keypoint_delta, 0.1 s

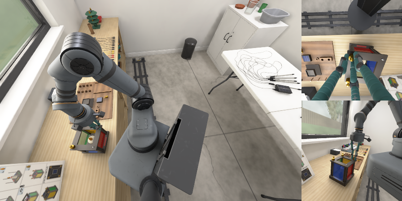R -331 662 220, 0 100 0, 76 0 -65, 20. Base. Camera 837, 0 85 53, 100 0 0

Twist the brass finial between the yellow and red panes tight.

R500500499523500495477500509 B500500500
